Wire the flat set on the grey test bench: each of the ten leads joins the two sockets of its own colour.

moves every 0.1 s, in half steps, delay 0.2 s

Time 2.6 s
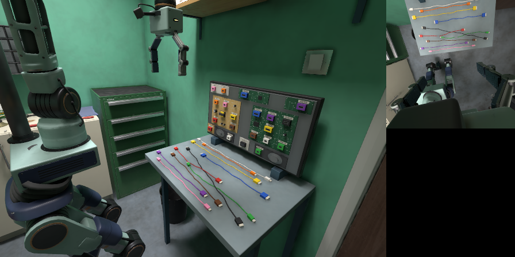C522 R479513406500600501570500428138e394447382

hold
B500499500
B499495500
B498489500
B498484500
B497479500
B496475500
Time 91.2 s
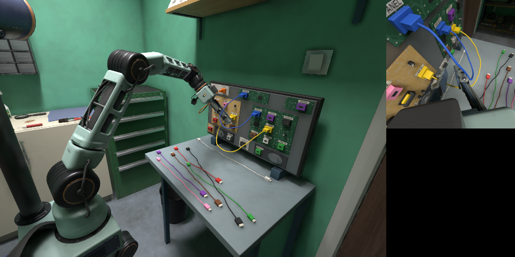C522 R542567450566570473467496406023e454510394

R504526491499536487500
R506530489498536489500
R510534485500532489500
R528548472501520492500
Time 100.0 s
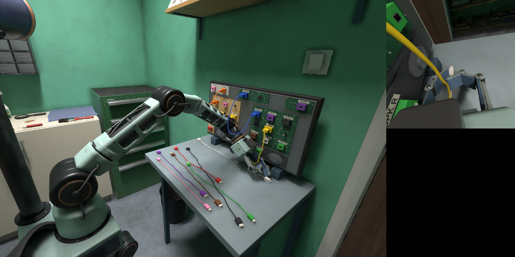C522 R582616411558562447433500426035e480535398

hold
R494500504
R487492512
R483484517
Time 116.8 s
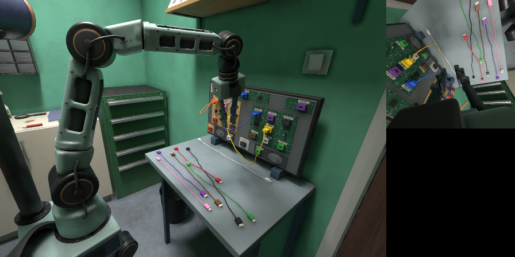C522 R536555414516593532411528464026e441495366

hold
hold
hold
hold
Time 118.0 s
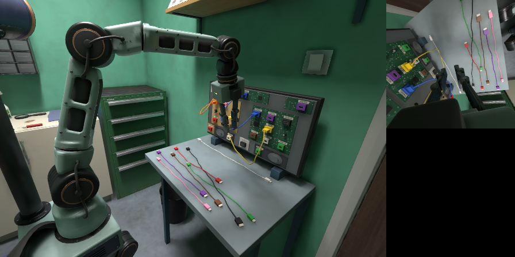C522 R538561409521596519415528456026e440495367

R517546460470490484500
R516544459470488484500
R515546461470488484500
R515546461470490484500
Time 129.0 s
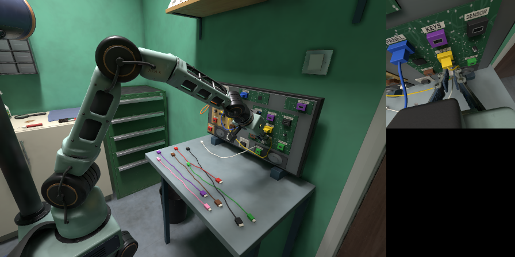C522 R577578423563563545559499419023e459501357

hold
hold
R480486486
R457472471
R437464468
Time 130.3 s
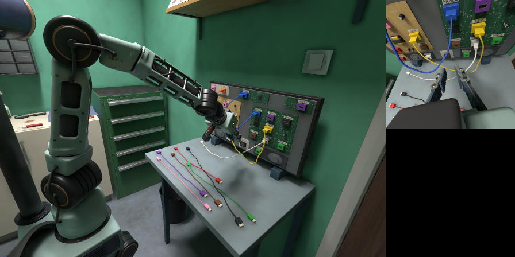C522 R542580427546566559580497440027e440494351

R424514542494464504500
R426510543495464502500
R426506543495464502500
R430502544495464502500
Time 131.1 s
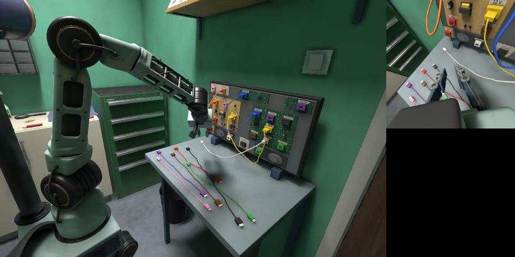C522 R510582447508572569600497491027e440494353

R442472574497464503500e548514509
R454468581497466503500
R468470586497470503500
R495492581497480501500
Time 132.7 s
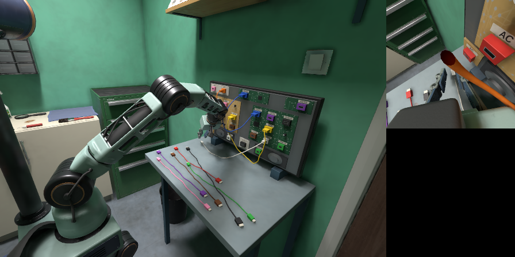C522 R517607492481576563596500529027e484526379

hold
hold
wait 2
R499506502500500500497
R499514504500498500500
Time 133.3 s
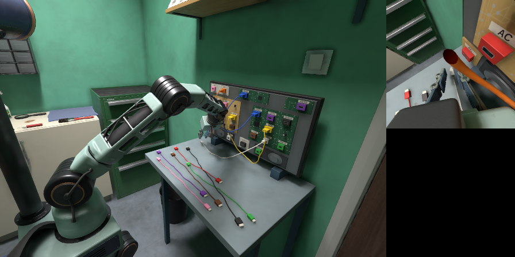C522 R518607492482576563596500528027e484526379

R499522504
R499524504
R499524502498500499500
R500524500498498499500
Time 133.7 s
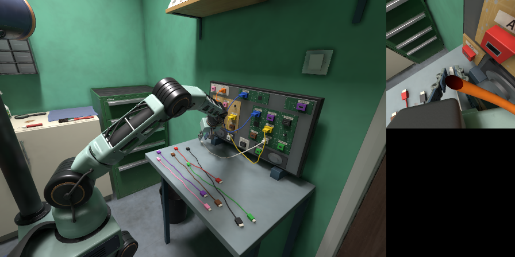C522 R517611493481576563596500529024e485528380

R500522500
R500516500
hold
R500502500
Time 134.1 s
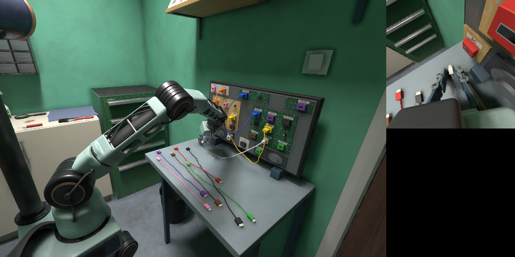C522 R517615493481576562595500530024e487530381

R500500500500500500476
hold
R500500500
hold
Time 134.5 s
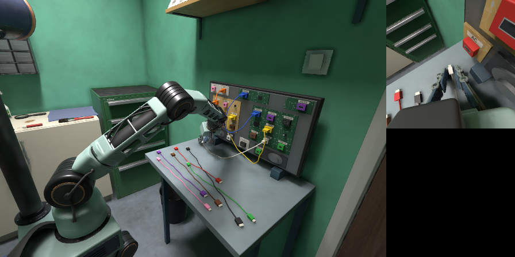C522 R517615493481576562595500530013e487530381

hold
hold
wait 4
R485476490
R468450477
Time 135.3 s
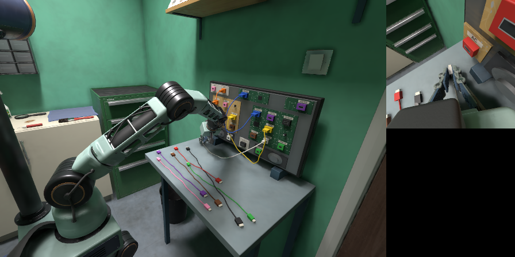C522 R517615493481576562595500530012e487530381

R457428467
R448420461
R446416461
R445414460
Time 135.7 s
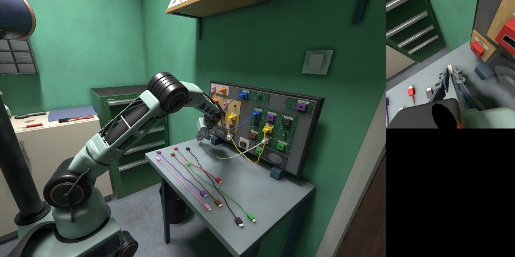C522 R510604488481576562596499529012e479517373

R446416461
R452420458499502502500
R469446446499512502500
R492478435499522502500
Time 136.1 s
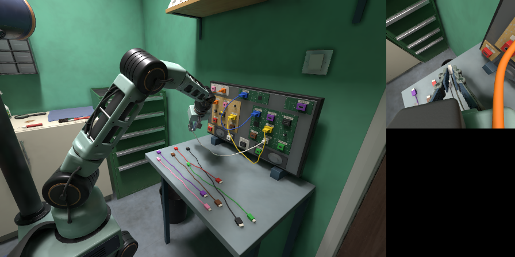C522 R498586479482576562596499529012e464504364

R514504441499530502500
R526518454499536502500
R535524468500538500500
R540524479498536499500
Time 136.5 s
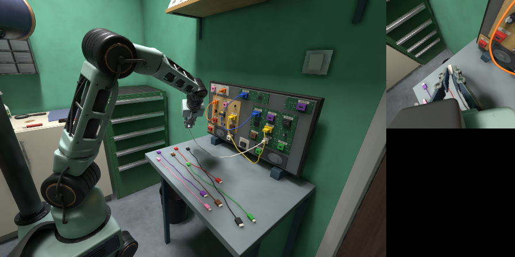C522 R498582466493576565599500510012e450497357

R542522484497536501500
R542518486500538500500
R544516486501538498500
R543514488498538499500
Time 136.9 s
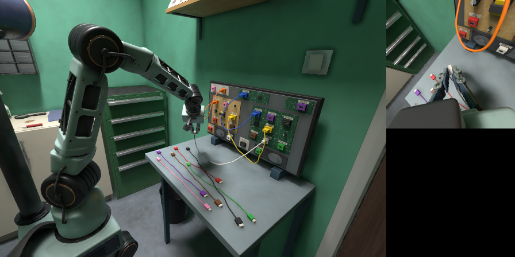C522 R507587461511576564598501483012e446496358

R544512491500538500500
R544512491500538500500
R547512490498538499500
R550510493498538499500
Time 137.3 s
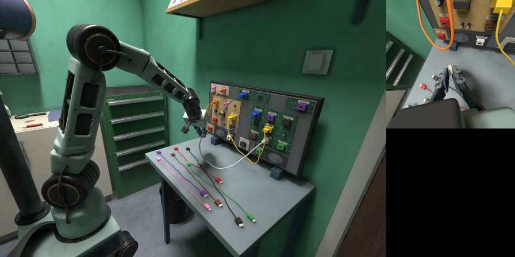C522 R516590459529576559589501455012e444495362

R552510498500538500500
R557510502500538500500
R559512507500536500500
R557510513501532498500
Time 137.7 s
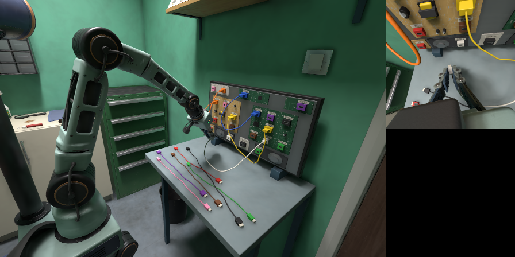C522 R527592458543576548574501432012e443497371

R551512517501522498500
R540510519
R524506511
hold
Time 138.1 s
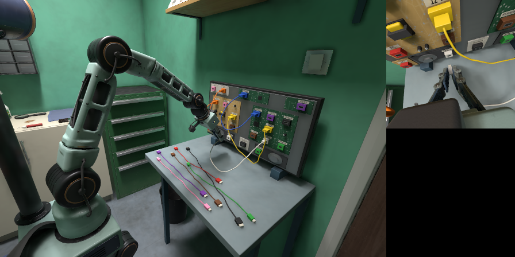C522 R540595462552576539559501420012e446501382

hold
hold
hold
hold
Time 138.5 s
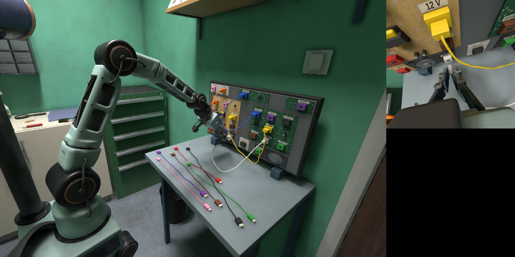C522 R541595462552576540559501420012e447501383

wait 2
R505498504
R512496509499502502500
R513498511
R511500511
R514498509501500498500
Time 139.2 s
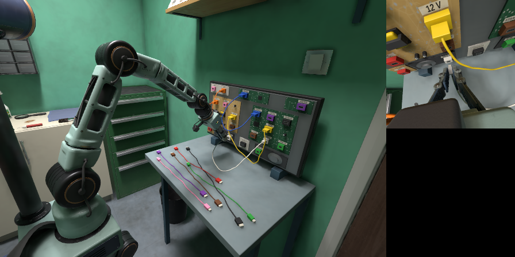C522 R542594463552576539559501419012e448502384

R514498509
R509500505
hold
hold
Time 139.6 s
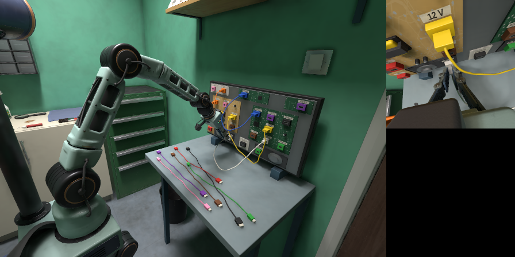C522 R544594465552576538559501419012e449504385

R510500508
R517500511
R520500514
R524500515
R518500513
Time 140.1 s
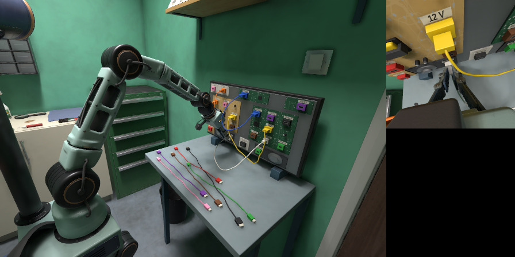C522 R545594466551577538559501419012e451504386

R517500511
R512500509
R505500504
R502500501
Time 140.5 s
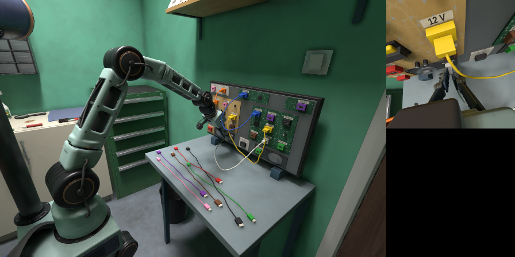C522 R546594466551577538559501419012e451505386

R497500497
hold
hold
R499500497500500500512
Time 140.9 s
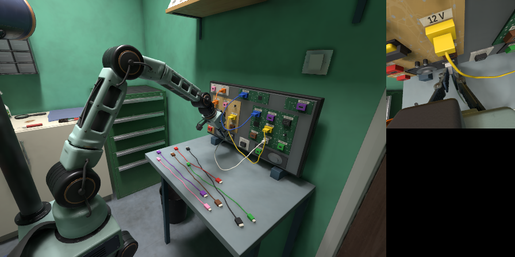C522 R545594466552576539559501419012e450504386

R500500500
hold
hold
hold
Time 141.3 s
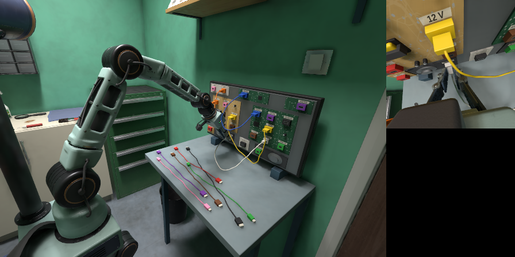C522 R545594466552576539559501419024e450504386

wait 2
R476494485
R450488473500498500500
R435488480500486500500
R434500494497472501506
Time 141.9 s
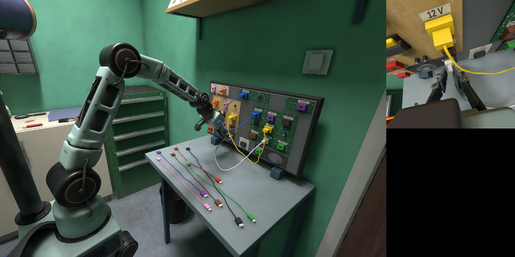C522 R540593463552575540559501420024e446501382

R437502502499464502500
R441500503499462502500
R445500503499462502500
R447500506499460502500
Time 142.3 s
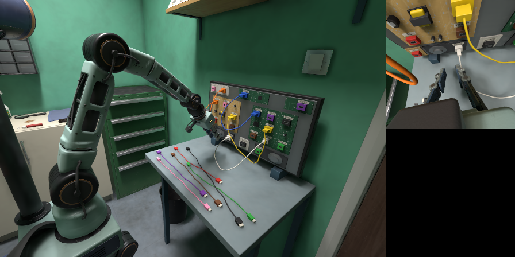C522 R526593462542576550577500436030e445497371

R451500505500460500500
R453500506500462500500
R453498506500462500500
R454498504501460503500
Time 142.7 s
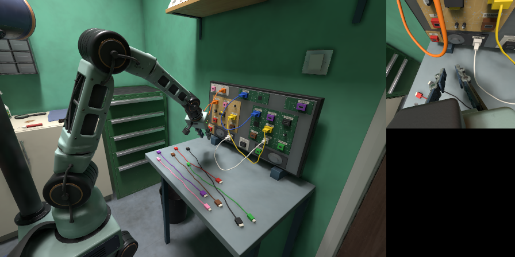C522 R515593463526576559592500460030e449497362

R456500505501460503500
R457500505500462500500
R455502506500462500500
R457504505500462500500
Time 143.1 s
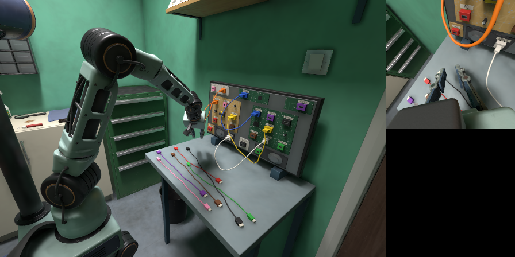C522 R505593464508577564599500488030e455499356

R457508507500462500500
R453510510500462500500
R452514514500464500500
R451516516500464500500
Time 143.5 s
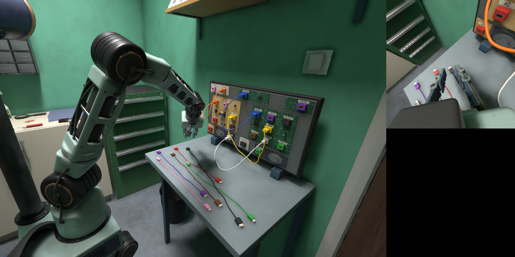C522 R494595466487577563598499520030e462502354

R451520518500464500500
R453520517502468501500
R458520514500476500500
R468518511500486500500
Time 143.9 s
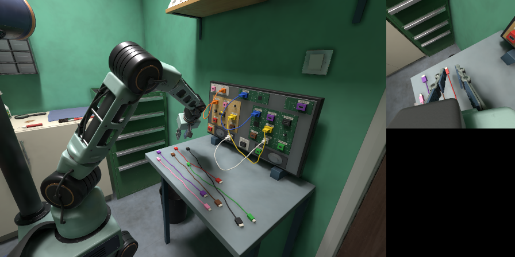C522 R485599470473577558591499542030e470508357

R483510506
R496504500
R500500500
hold
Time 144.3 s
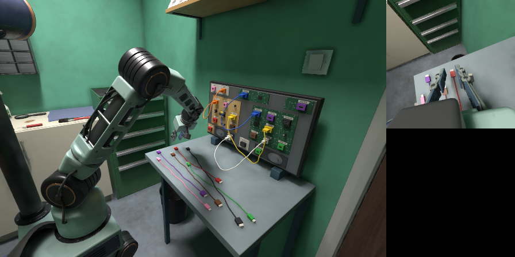C522 R480601471470577557588499548030e472509359

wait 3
R499522502500498500500
R497544501499498502500
R497554501
R500550500
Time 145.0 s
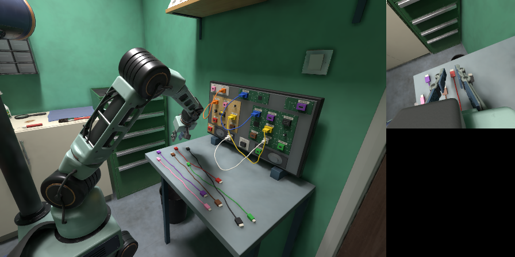C522 R480604472469577556587500549030e475511360

R500542500
R500530500
R500516500
hold
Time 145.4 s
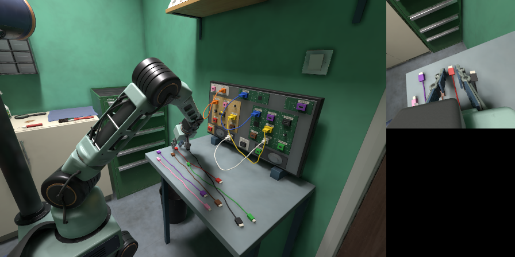C522 R480615472468576556587500549030e480516361

hold
R500500500500500500470
hold
hold
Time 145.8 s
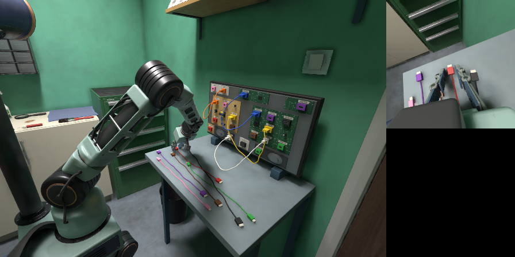C522 R480616472469577556587500549030e480516361

hold
hold
hold
hold
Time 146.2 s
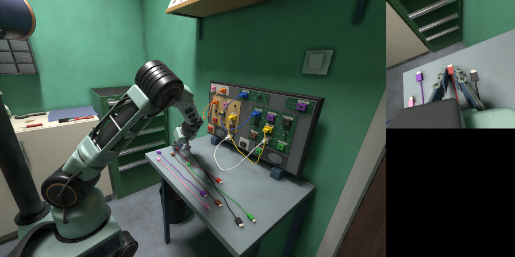C522 R480616472469577556587500549017e480516361

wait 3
R507484505500508500500
R513468511500516500500
R520466516500524500500
R525474518500532500500
